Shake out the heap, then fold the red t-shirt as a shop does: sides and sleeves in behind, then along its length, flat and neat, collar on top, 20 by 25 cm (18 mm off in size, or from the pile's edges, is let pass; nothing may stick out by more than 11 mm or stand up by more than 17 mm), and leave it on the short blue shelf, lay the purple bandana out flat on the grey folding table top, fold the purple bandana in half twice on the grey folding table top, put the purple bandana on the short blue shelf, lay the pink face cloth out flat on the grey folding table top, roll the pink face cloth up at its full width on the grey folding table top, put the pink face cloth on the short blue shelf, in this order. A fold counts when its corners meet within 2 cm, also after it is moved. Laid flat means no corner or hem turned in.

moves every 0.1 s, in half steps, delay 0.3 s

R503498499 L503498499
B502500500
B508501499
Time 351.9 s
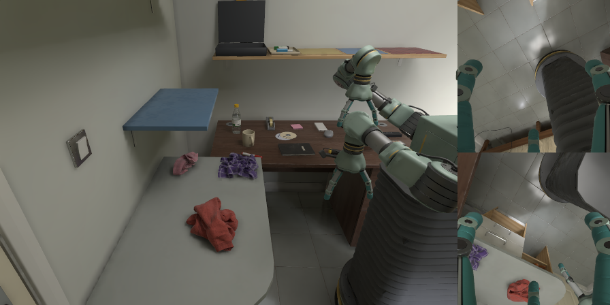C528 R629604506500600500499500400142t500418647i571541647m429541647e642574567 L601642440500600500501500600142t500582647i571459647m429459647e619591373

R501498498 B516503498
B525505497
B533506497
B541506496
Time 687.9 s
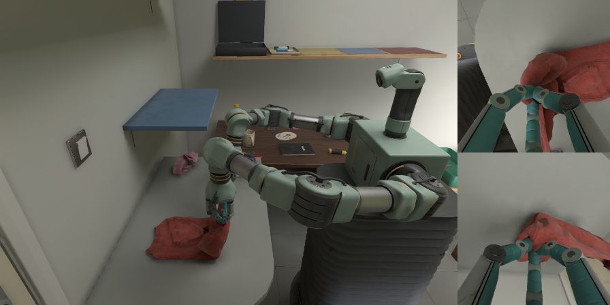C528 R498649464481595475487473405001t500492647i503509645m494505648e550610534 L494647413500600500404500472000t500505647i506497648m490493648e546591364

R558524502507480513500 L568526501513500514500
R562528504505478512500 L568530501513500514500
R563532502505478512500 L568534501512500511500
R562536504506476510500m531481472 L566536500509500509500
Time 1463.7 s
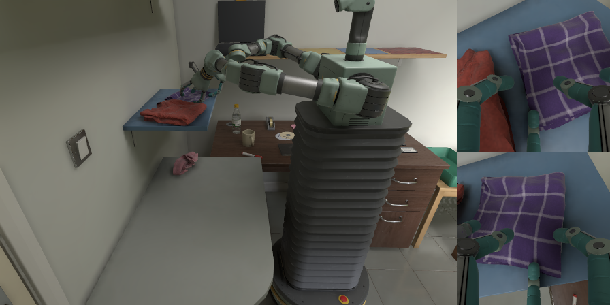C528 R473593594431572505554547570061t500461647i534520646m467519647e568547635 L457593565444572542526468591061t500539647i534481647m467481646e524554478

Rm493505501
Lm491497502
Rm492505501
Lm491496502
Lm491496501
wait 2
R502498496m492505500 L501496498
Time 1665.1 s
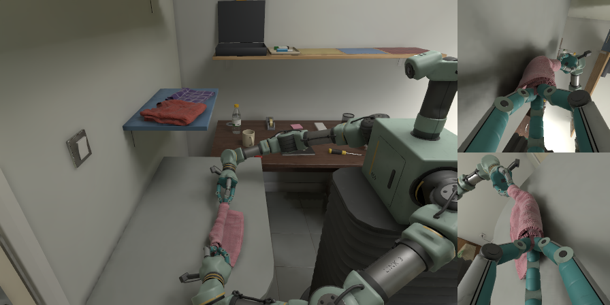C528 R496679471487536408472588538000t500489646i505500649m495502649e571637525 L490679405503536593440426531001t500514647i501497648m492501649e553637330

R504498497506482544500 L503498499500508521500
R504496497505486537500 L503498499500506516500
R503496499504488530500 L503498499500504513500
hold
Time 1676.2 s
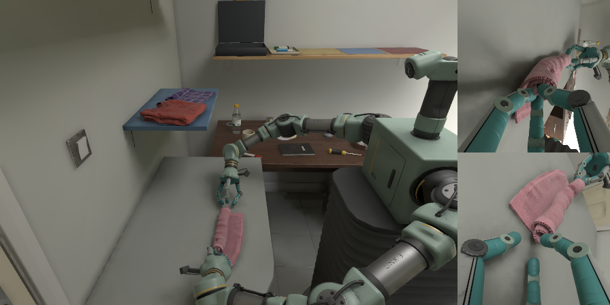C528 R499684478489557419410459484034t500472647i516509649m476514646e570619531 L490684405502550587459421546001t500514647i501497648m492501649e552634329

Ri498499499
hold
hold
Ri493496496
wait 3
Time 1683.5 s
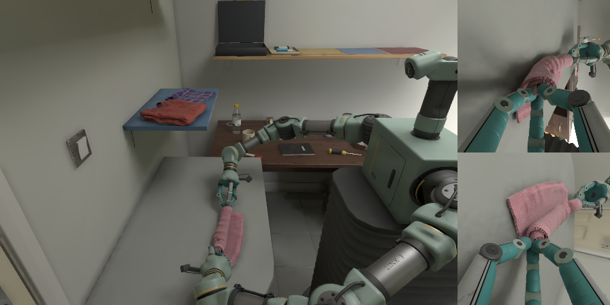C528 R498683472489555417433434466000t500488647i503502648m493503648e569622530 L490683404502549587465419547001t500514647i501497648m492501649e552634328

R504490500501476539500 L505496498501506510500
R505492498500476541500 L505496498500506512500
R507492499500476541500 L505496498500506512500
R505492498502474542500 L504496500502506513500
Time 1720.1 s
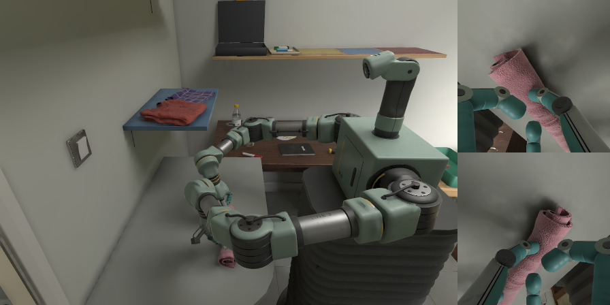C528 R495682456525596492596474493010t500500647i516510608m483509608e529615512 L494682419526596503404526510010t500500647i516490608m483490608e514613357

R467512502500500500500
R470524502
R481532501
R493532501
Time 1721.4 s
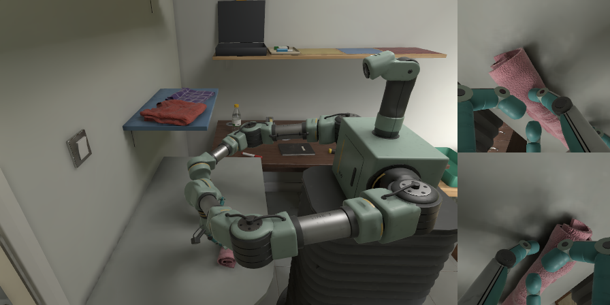C528 R488689457525596493596474493010t500500647i516510608m483509608e527618505 L494682419527596503404526510010t500500647i516490608m483490608e514613357

R517496498
R519494499
R519490499 L504498497
R517486498 L505498498
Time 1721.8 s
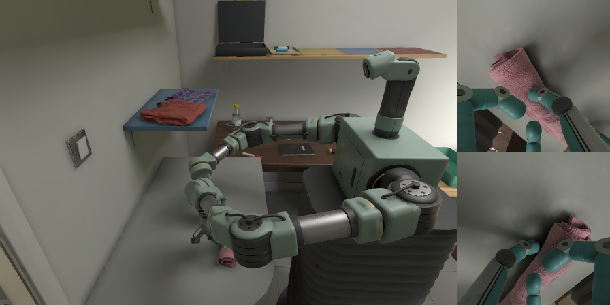C528 R489689457525596493596474493010t500500647i516510608m483509608e527618506 L494682419526597503404526510010t500500647i516490608m483490608e514613358

R516482500
R514478499 L507496499
R514478499
R514478499 L507496499
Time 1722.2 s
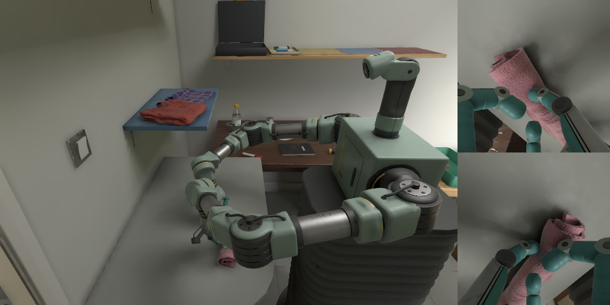C528 R492688457525597493596474493010t500500647i516510608m483509608e528618508 L494682419526597503404526510010t500500647i516490608m483490608e514613357

R517480498
R519482499 L505498498
R520484497 L505498498
R519488499
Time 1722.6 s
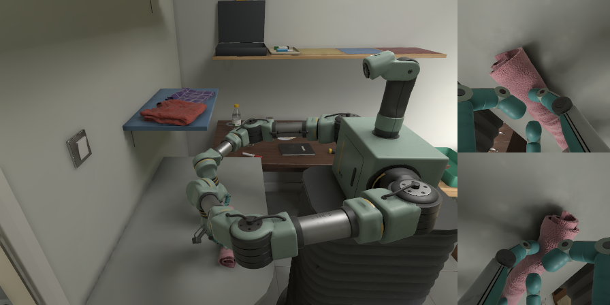C528 R494685457525597493596474493010t500500647i516510608m483509608e528616510 L495682419526597503404526510010t500500647i516490608m483490608e514613357

R519490499 L505498498
R519494499 L505498498
R517496498 L507498499
R513498498
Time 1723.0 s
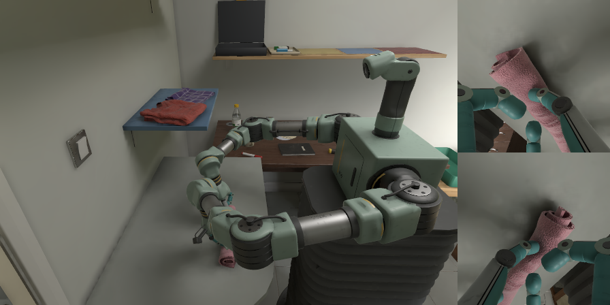C528 R497682456525597493596474493010t500500647i516510608m483509608e529615512 L495682419526597503404525510010t500500647i516490608m483490608e514613357

hold
hold
hold
L494494499
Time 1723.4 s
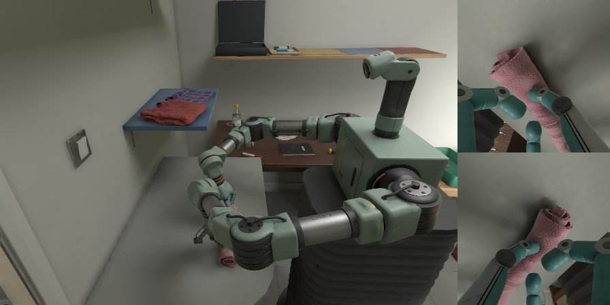C528 R499682456525597493596474493010t500500647i516510608m483509608e530615513 L496682419526597503404525510010t500500647i516490608m483490608e514613356

L484490500
L468492501
L458500502
L457514504
L464524503500498500500
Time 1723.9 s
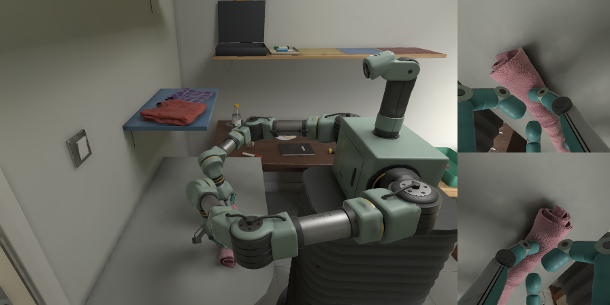C528 R499682456525596493596474493010t500500647i516510608m483509608e530615513 L494682419526597503404526510010t500500647i516490608m483490608e514613357

L478530502
L491530500
L503524499
L508516498
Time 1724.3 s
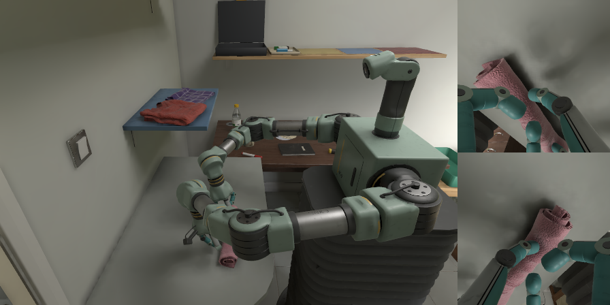C528 R499682456525596493596474493010t500500647i516510608m483509608e530615513 L487684420526596503404526509010t500500647i516490608m483490608e514613362

hold
hold
hold
L513498500500502500500
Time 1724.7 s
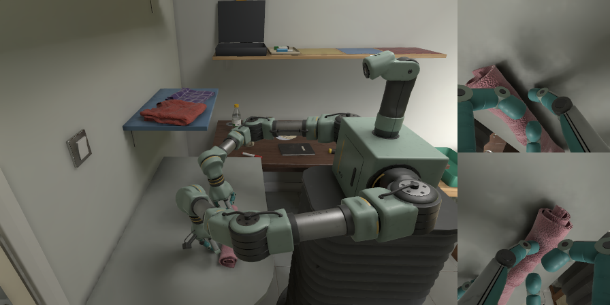C528 R499682456525596493596474493010t500500647i516510608m483509608e530615513 L486689420526596503404526509010t500500647i516490608m483490608e514616364

L523498499
L529498497
R504496500 L526496498
L522494498
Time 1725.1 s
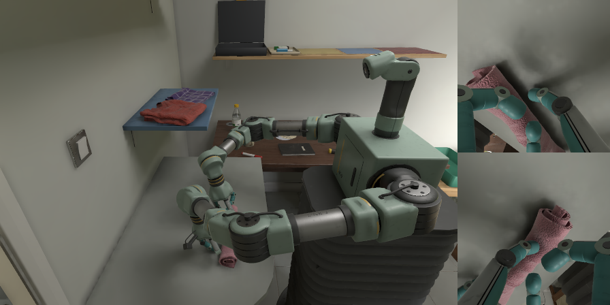C528 R499682456525596493596474493010t500500647i516510608m483509608e530615513 L487689420526596503404526509010t500500647i516490608m483490608e514616363

R506496501 L519490499
R507498499 L517486498
R507498499 L515482497
R508498498 L515480497
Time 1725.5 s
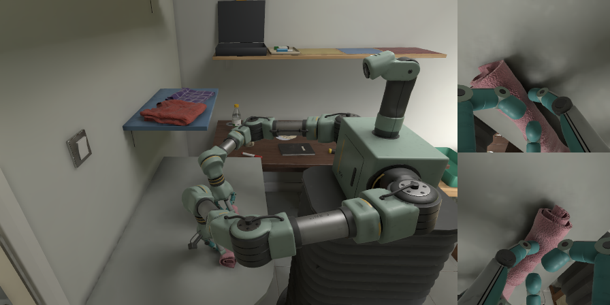C528 R499682456525596493596474493010t500500647i516510608m483509608e530615514 L491689420526596503404526510010t500500647i516490608m483490608e514616361

R507498499 L514478499
R507498499 L514476499
R507498499 L516478500
R507498499 L517482498
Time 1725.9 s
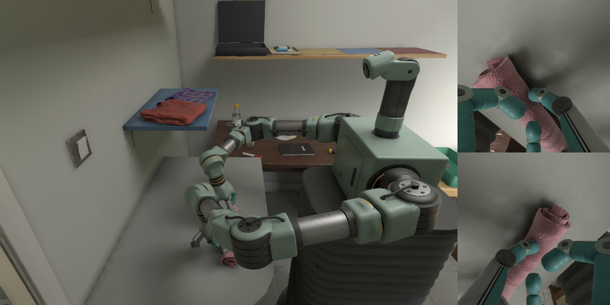C528 R500682456525596493596474493010t500500647i516510608m483509608e530615514 L493686419526596503404526510010t500500647i516490608m483490608e514615359

R507496499 L520486497
R507496499 L520488497
R507496499 L520492497
R508498498 L519494499
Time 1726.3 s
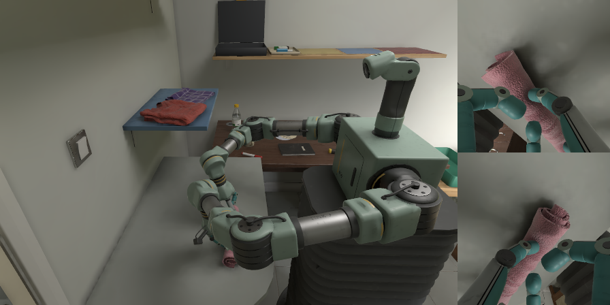C528 R501682456525596493596474493010t500500647i516510608m483509608e530615514 L496683419526596503404526510010t500500647i516490608m483490608e514613357

R507498499 L517496498
R507498499
L507498499
L504498500
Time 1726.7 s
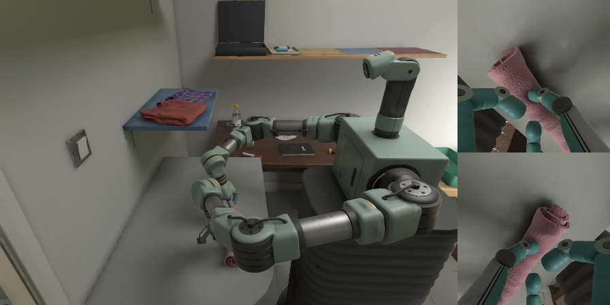C528 R502682456525596493596474493010t500500647i516510608m483509608e530615515 L499682419526596503404526510010t500500647i516490608m483490608e514613355

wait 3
R494496499500502500500
R485494499
R468496501
R458502502
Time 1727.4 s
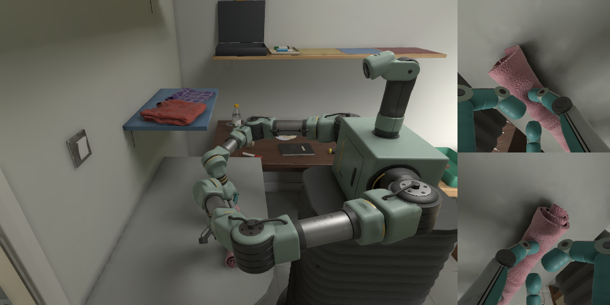C528 R502682456525596493596474493010t500500647i516510608m483509608e531616515 L500682419526596503404526510010t500500647i516490608m483490608e515613354

R454514505
R462524502
R478530502
R493530501
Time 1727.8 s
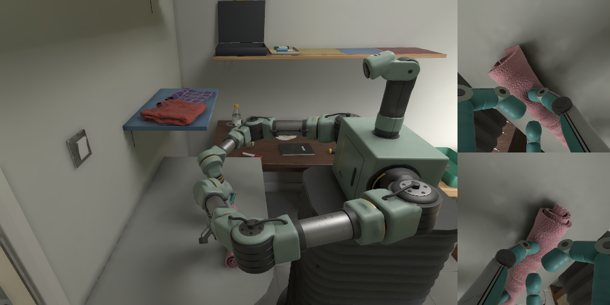C528 R499682456526596493596474493010t500500647i516510608m483509608e529615513 L500682419526596503404526510010t500500647i516490608m483490608e515613354

R502524501
R506514501
R507506499
hold
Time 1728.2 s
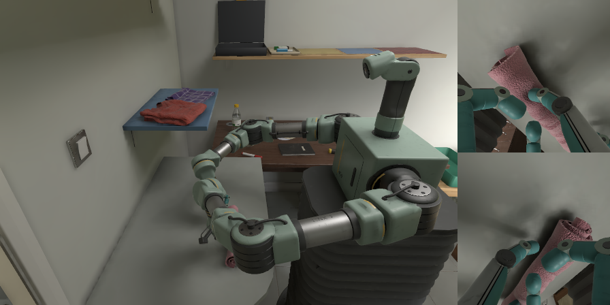C528 R493686457526596493596474493010t500500647i516510608m483509608e528617509 L500682419526596503404526510010t500500647i516490608m483490608e515613354

hold
hold
R512496500 L501498498
R523496499
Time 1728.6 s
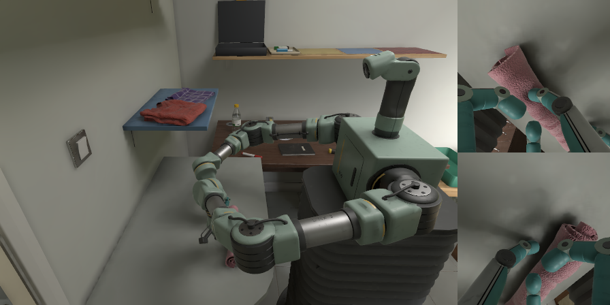C528 R493689457525596493596474493010t500500647i516510608m483509608e528618509 L500682419526596503404526510010t500500647i516490608m483490608e515613354

R528496499502498501500
R526496498
R522494498
R517490498500500500500 L505498498
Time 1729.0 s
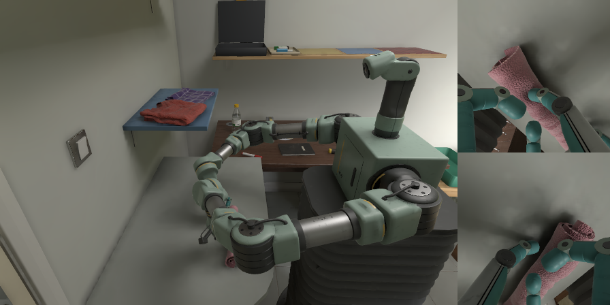C528 R495689457525596493596474493010t500500647i516510608m483509608e529618510 L499682419526596503404526510010t500500647i516490608m483490608e515613354

R517486498 L507498499
R515482497
R515480497 L507498499
R514478499 L507498499
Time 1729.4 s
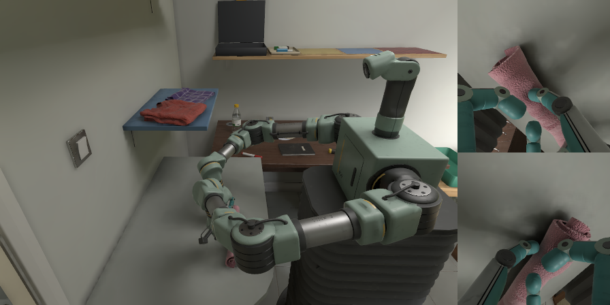C528 R498688456525597494596475493010t500500647i516510608m483509608e530618512 L500682419526596503404526510010t500500647i516490608m483490608e515613354

R514478499 L508498498
R514478499 L508496498
R517480498 L508496498
R519484499 L507498499
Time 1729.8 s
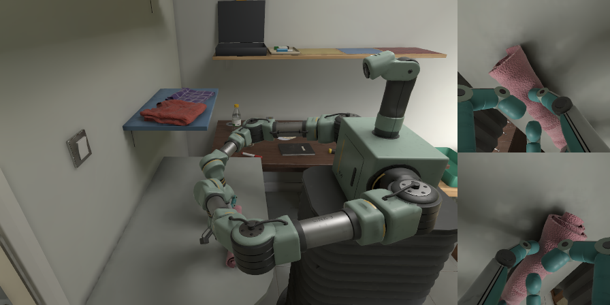C528 R500686456525597493596475493010t500500647i516510608m483509608e530617513 L500682419526596503404526510010t500500647i516490608m483490608e515613354

R522488498 L507498499
R520492497 L507498499
R520494497 L507498499
R517498498 L507498499
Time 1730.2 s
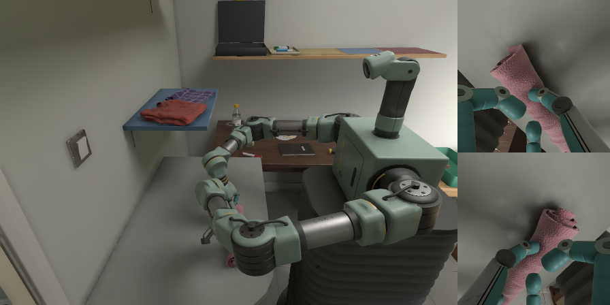C528 R503683456525597493596475493010t500500647i516510608m483509608e531616515 L501682418526596503404526510010t500500647i516490608m483490608e515613353

hold
R507498499
hold
hold
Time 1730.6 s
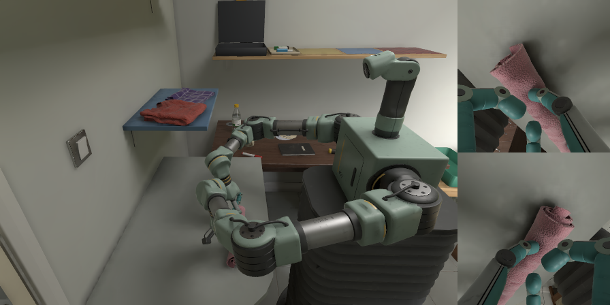C528 R506682456525597493596475493010t500500647i516510608m483509608e531616517 L502682418526596503404526510010t500500646i516490608m483490608e515613353

hold
L496494500
L486490501
L471492503
L460500503
L458514502
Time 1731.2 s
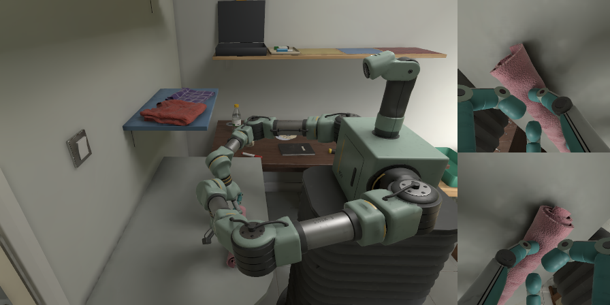C528 R506682456525597493596474493009t500500647i516510608m483509608e531616517 L502682418526596503404526510010t500500646i516490608m483490608e515613353

L465524501
L479532500
L493530501
L503524499
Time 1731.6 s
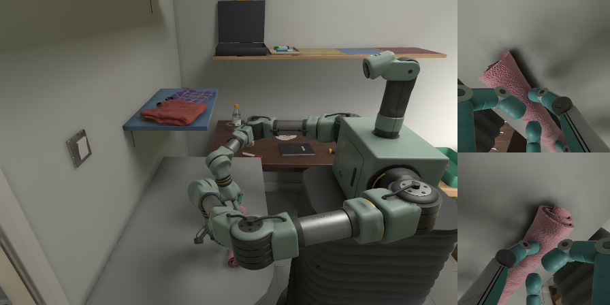C528 R506682456525597493596474493010t500500647i516510608m483509608e531616517 L495683419526596503404526510010t500500646i516490608m483490608e514613356

L507514499
hold
hold
hold
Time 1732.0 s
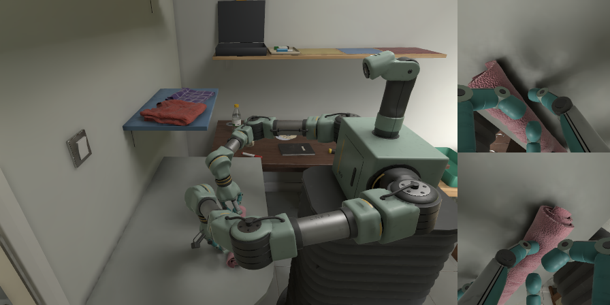C528 R506682456525597493596474493010t500500647i516510608m483509608e531616517 L493688419526596503404526510010t500500646i516490608m483490608e514616359

L513500498
R502498501498500499500 L523500496
L527500496
L524496497
R505498498 L522494498
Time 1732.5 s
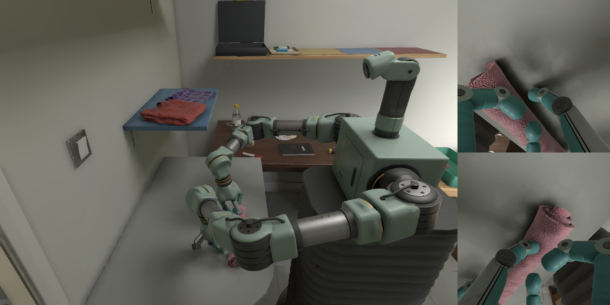C528 R506682456525597493596474493010t500500647i516510608m483509608e531616517 L494689419526596503404526510010t500500646i516490608m483490608e514616358

R507498499 L519490499
R510498499 L517486498
R510496499 L514482499
R510496499 L514480499
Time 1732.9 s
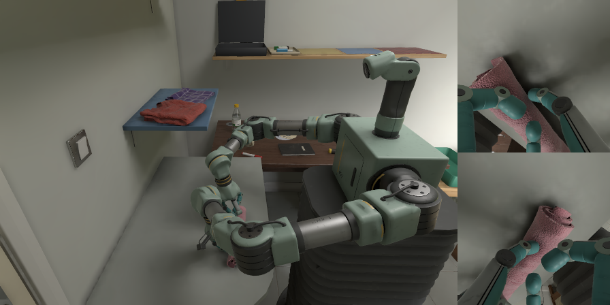C528 R506682456526596493596474493010t500500647i516510608m483509608e532616517 L498689419526596503404526510010t500500646i516490608m483490608e515617356

R510496499 L514478499
R510498499 L514478499
R510498499 L517478498
R510498499 L517480498
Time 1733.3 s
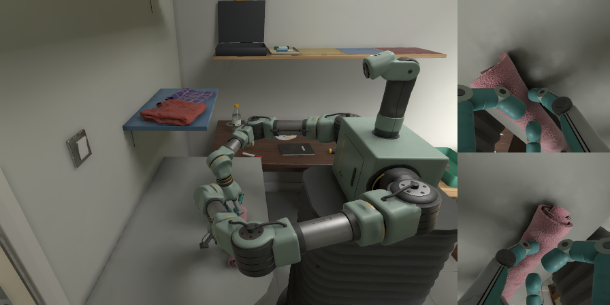C528 R507682456526596493596474493010t500500647i516510608m483509608e532616518 L500687418526596503404526510010t500500646i516490608m483490608e515616354

R510498499 L519484499
R510498499 L519488499
R510498499 L520492497
R510496499 L520494497
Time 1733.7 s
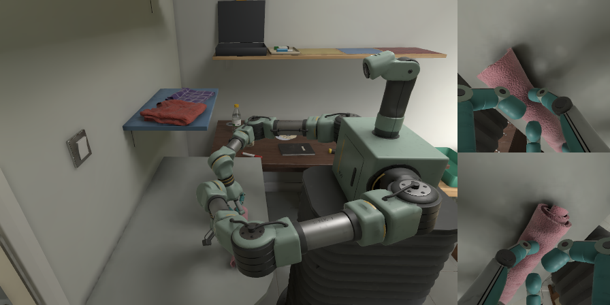C528 R509682455526596493596474493010t500500647i516510608m483509608e532616518 L503684418526596503404526510010t500500646i516490608m483490608e515614353

R510496499 L517496498
hold
L507498499
hold
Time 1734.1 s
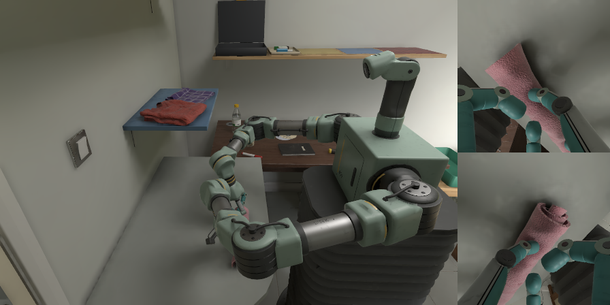C528 R510682455526596493596474493010t500500647i516510608m483509608e532617519 L505682418526596503404526510010t500500646i516490608m483490608e515613351

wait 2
R495496502 L503498499
R484494500
R462496502
R446500503
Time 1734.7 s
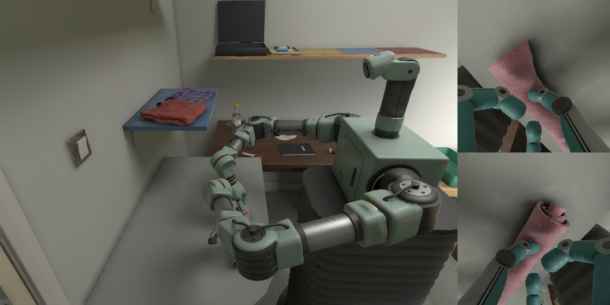C528 R511682455526596493596474493010t500500647i516510608m483509608e533617519 L507682418526596503404526510010t500500646i516490608m483490608e515614351

R445514504
R457524504501500503500
R477532501
R490530501
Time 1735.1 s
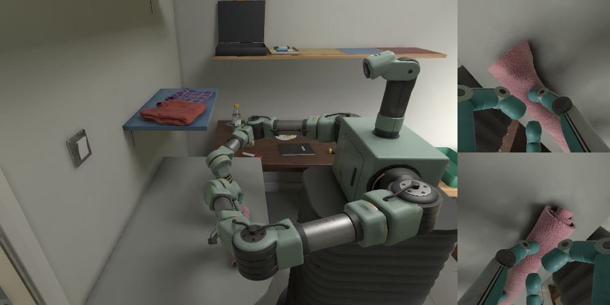C528 R505682456526596493596474493010t500500647i516510608m483509608e531616517 L507682418526596503404526510010t500500646i516490608m483490608e515614351

R502522501
R507514499
hold
hold
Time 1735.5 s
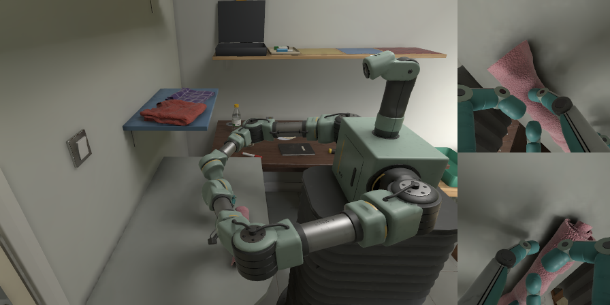C528 R499687456525597493596475493010t500500647i516510608m483509608e530618513 L507682418526596503404526510010t500500646i516490608m483490608e515614351

hold
hold
L498496499
L496494500
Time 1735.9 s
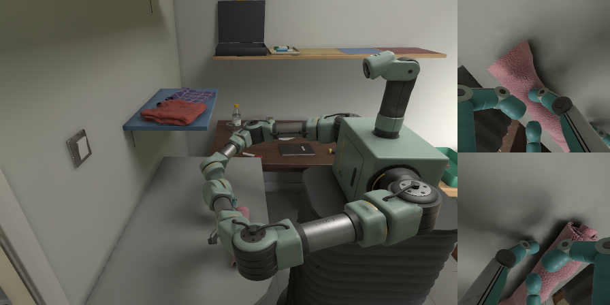C528 R500689456525597493597475493010t500500647i516510608m483509608e530619513 L507682418526596503404526510010t500500646i516490608m483490608e515614351

L491490500
L488488500
L486486501
L481484501
L477484504
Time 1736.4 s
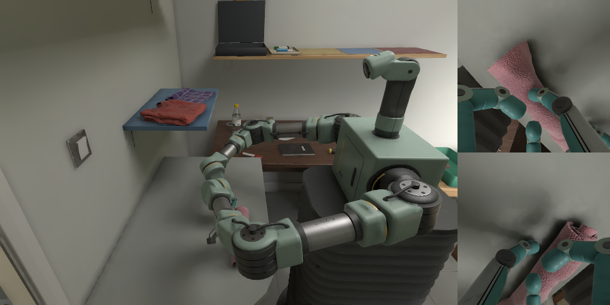C528 R500689456525597493597475493010t500500647i516510608m483509608e530619513 L506682418526596503404526510010t500500646i516490608m483490608e515613351

L474484502
L476486503
L478490502
L486492501
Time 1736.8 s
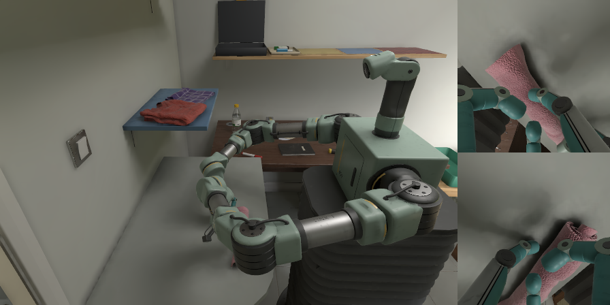C528 R500689456525597493597475493010t500500647i516510608m483509608e530619513 L502679418526596503404526510010t500500646i516490608m483490608e515611352

hold
hold
L503498499
hold
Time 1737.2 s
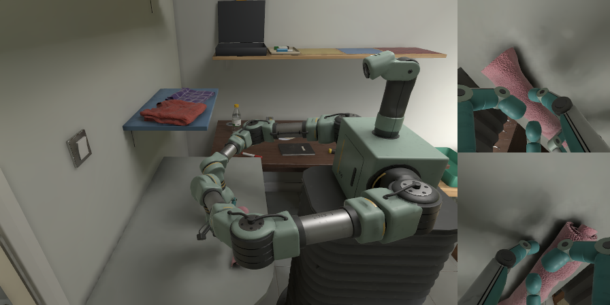C528 R500689456525597493597475493010t500500647i516510608m483509608e530619513 L498678419526596503404526510010t500500646i516490608m483490608e514610355

hold
R500486500 L502488488502500505500
R496474500502500501500 L502476476502500508500
R492454498504500502500 L501460457504498514500
R491442495505500503500 L502448442505498516500
R494434494507500504500 L502444433504498518500e523474417
R497434494507500504500 L504444427506498519500
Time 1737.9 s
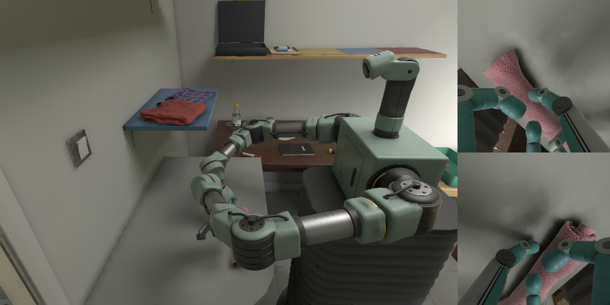C528 R500688456525597493597475493010t500500647i516510608m483509608e530618513 L498678418525597503404525510010t500500646i516490608m483490608e515609352

R502440492511500506500 L506448426506498519500
R505446491516500509500 L507452424506498522500
R511452483521498511500 L514454424507498524500
R518458476526498512500 L523458424509498525500
